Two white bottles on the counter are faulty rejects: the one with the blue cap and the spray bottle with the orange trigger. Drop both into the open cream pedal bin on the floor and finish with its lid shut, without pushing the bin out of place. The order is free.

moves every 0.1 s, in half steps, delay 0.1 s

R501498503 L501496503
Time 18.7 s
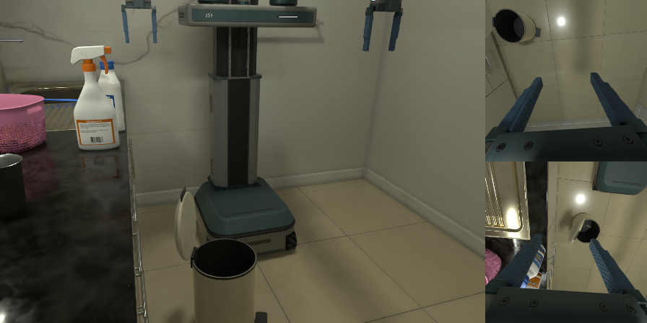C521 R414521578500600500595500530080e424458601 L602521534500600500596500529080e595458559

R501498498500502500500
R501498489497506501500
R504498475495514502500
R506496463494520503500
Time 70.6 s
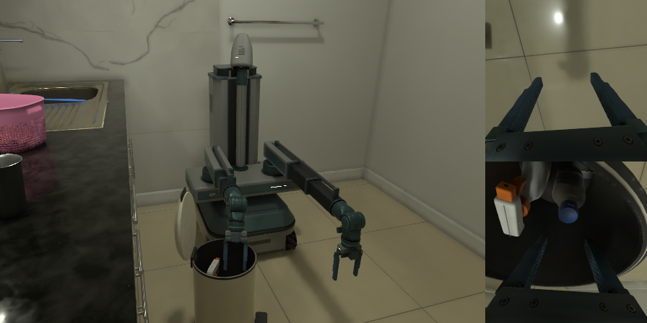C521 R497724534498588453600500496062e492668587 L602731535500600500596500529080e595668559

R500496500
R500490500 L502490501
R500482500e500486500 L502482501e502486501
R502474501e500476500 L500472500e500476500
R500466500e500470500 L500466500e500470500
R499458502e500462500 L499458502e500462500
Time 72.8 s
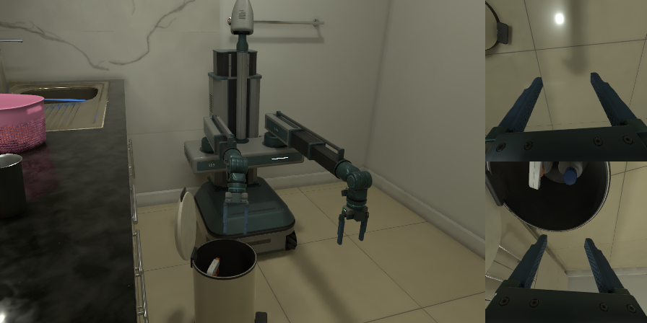C521 R497681534498588452600500495062e492626588 L602689535500600500596500529080e595626559

R501442503e501454503 L499436502e500454500
R500442500e500456500 L499438502e500456500
R500444500e501454498 L500438500e500454500
R500444500e500454500 L500438500e500454500
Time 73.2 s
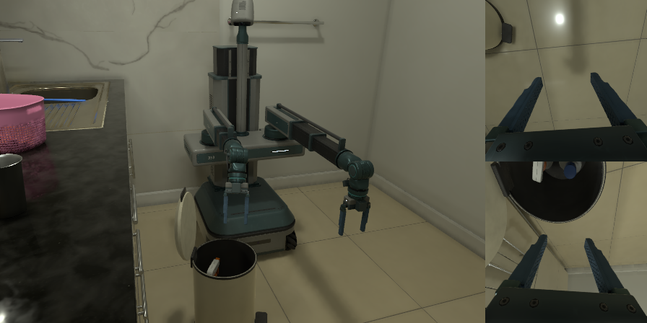C521 R497671534498587452600500496062e492616589 L602679535500600500596500529080e595616559

R499444502e500454500 L500440500e500454500
R499442502e499456502 L499438502e500456500
R499444502e500456500 L499440502e500456500
R500444500e500454500 L501438503e500454500
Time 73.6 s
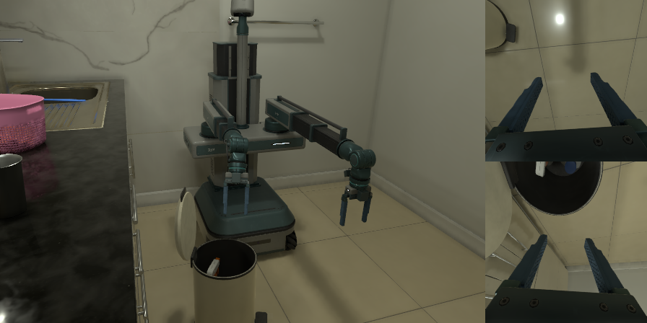C521 R497661534498588452600500496062e492606588 L602669534500600500596500529080e595606559

R500446500e501456498 L502440501e500456500
R500448500e499454497 L500444500e500454500
R499456502e499456493 L500452500e500456500
R499466502e500466496 L499462502e500466500
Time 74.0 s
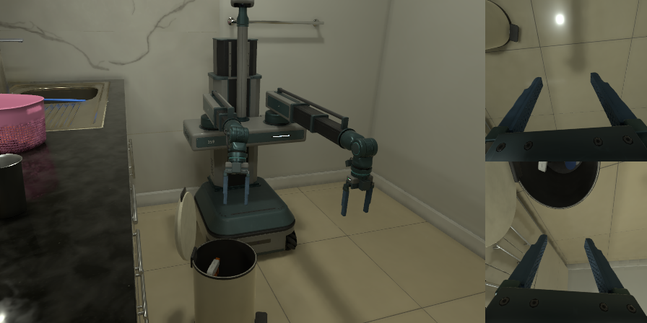C521 R497652534498588452600500496062e492596588 L602659534500600500596500529080e596596559

R500478500e501480498 L499476502e500480500
R500488500e501490498 L499488502e500490500
L500494500
hold
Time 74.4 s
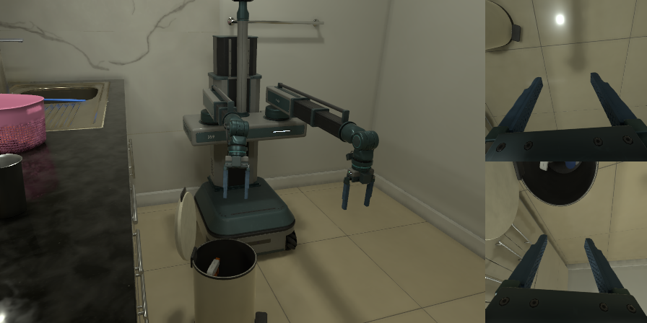C521 R497647534498588453600500496062e492591587 L602654535500600500596500529080e595591559

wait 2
R491494504497502501460
R479492505496508503460
R460490506494516503460
R444486506489522503500
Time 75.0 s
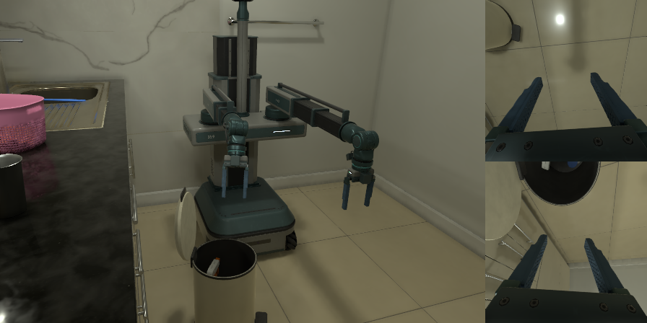C521 R495646534496588452600501493062e491591589 L602654534500600500596500529080e596591559

R430482512486526504460
R420478514486530504464
R416476512484532505500
R415476514484534505500
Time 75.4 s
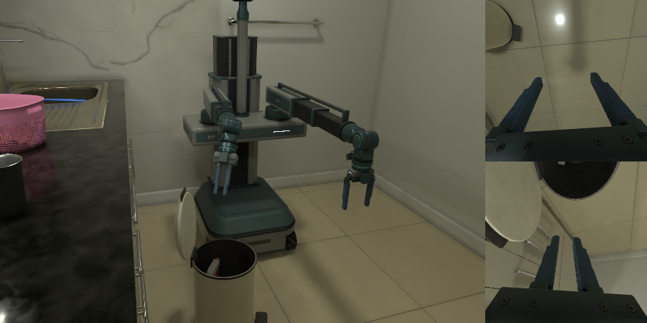C521 R481644536485583447597502475022e485591594 L602654534500600500596500529080e596591559

R415476514486532506500
R418478513487528507500
R419480511488522505500
R422484510492518502500
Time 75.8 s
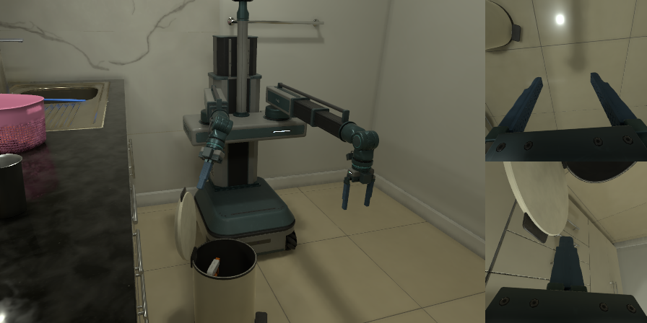C521 R463639538469577443588501453000e478591598 L602654534500600500596500529080e596591559

R427490509
R434496508499504502500
R446502507504502497500
R461510504507502495500
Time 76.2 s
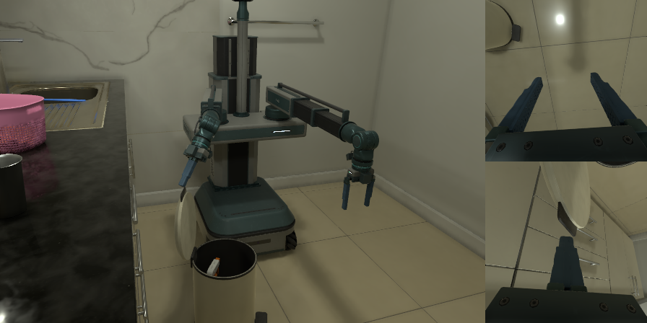C521 R448638539464574443584500446000e469591600 L602654534500600500596500529080e596591559

R477516501513500493500
R490522502516500491500
R500526500518500487500
R509524500518500487500
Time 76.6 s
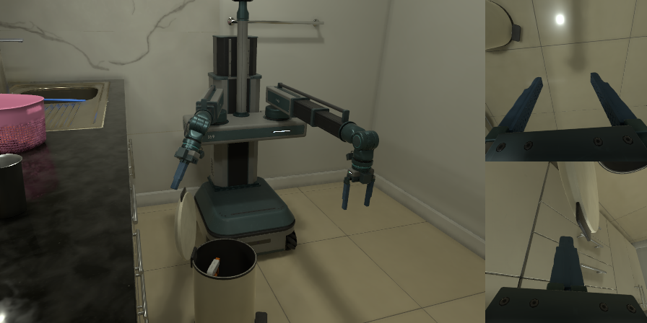C521 R442642539468580450584500446000e463591596 L602654534500600500596500529080e596591559

R516522500518500487500
R522518501517500489500
R532514499514500491500
R544508499511500492500
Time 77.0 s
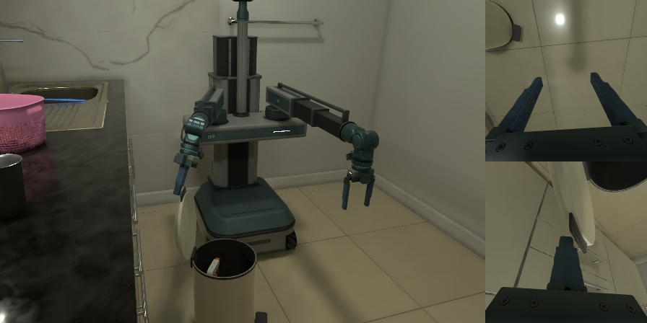C521 R445647539475589461584500446000e461591589 L602654534500600500596500529080e595591559

R556506498507500495500
R563502497505500496500
R572500498
R574498497
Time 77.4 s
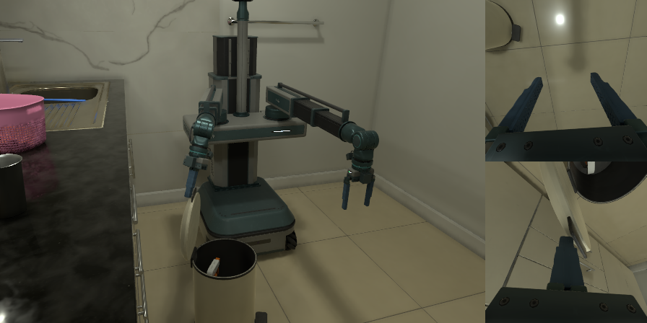C521 R456649539479592467584500446000e468591585 L602654534500600500596500529080e595591559

R580496495
R575496495
R568496496
R558496497
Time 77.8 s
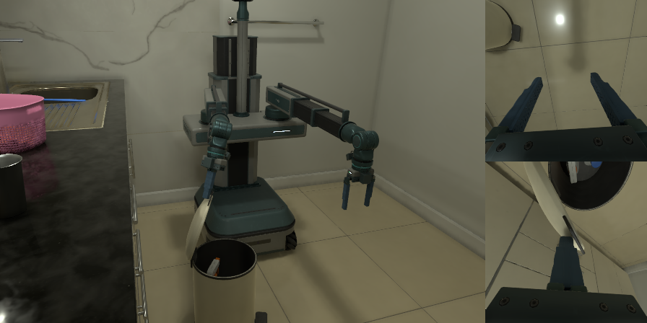C521 R472649538479592467584500446000e481591584 L602654534500600500596500529080e595591559

R542496498
R526496498
R513496500
hold
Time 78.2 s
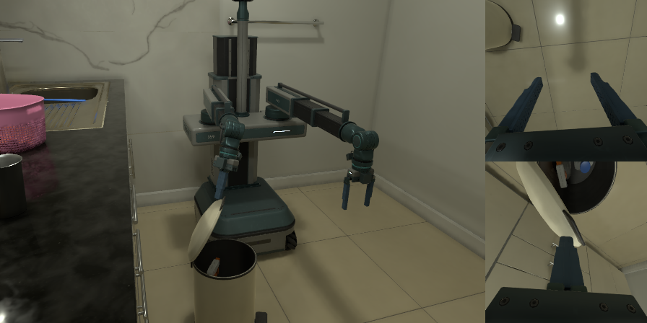C521 R481649538479592467584500446000e489591583 L602654534500600500596500529080e595591559

hold
hold
hold
hold
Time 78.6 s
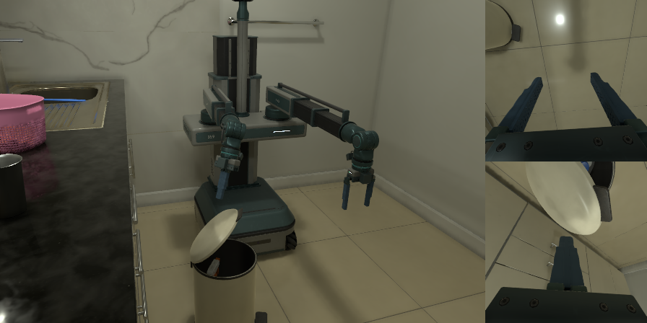C521 R483649538479592467584500446000e489591583 L602654534500600500596500529080e595591559

hold
R500496504499496502540
R499494511499492502540
R499492520496486503540
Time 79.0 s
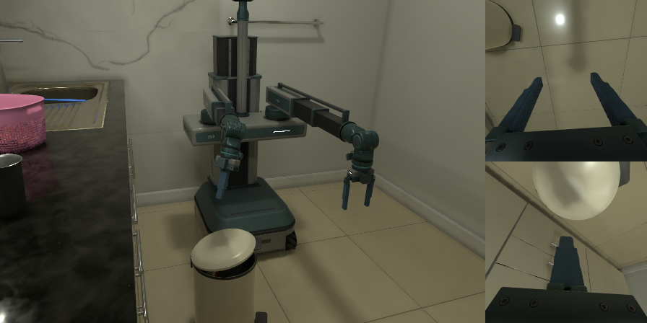C521 R483649538479592467585500447000e489591583 L602654534500600500596500529080e596591559

R497490526495480502540
R498488533492474502540
R499488536492470502540
R500488534492472502536
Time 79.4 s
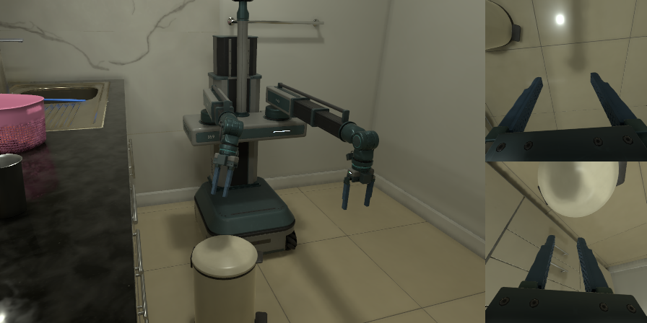C521 R482648543482590460591500459044e487591592 L602654534500600500596500529080e595591559

R498490529494476503500
R499490522496484503500
R500492513496490503500
R501494507497494501500
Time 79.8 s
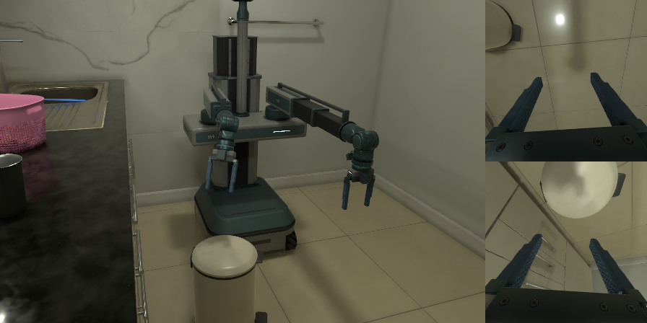C521 R482646549488588453597500475080e484591602 L602654534500600500596500529080e596591559

hold
R499498502
hold
hold
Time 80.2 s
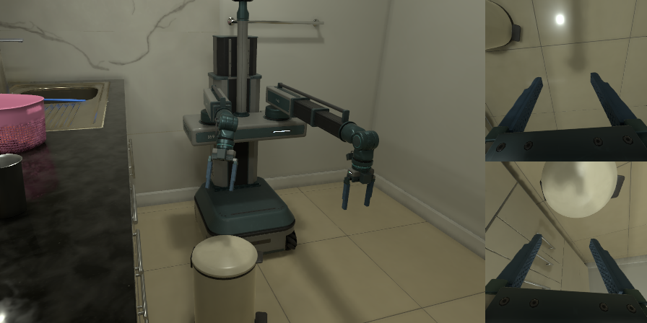C521 R482646550489587452598500478080e483591604 L602654534500600500596500529080e596591559

hold
hold
hold
hold
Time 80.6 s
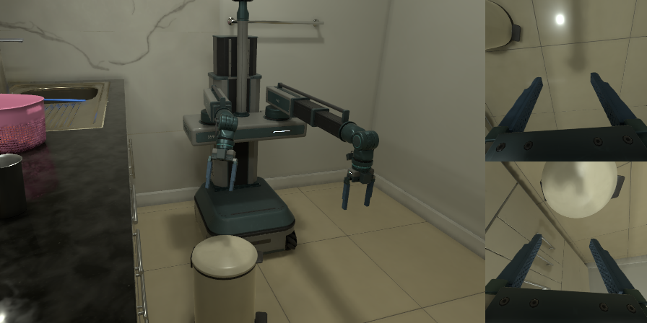C521 R482646550489587452598500478080e483591604 L602654534500600500596500529080e595591559

hold
hold
hold
hold
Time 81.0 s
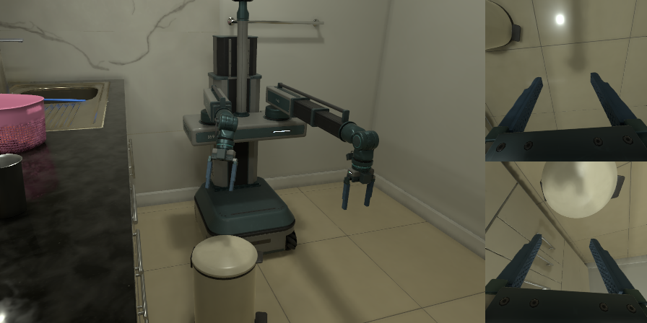C521 R482646550489587452598500478080e483591604 L602654534500600500596500529080e595591559

done
